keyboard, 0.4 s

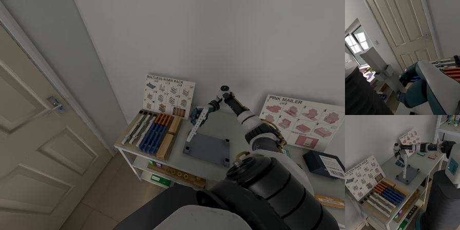R 131 480 406, -36 40 -84, -93 -19 30, 15, tips 14 30 124, 24 59 125, 6 59 125, -10 43 56, -22 41 51. Base. Camera 712, 0 71 70, 100 0 0

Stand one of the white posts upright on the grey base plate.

> a3 f27 s11 k3 j2 x14 index 0 -1 -1
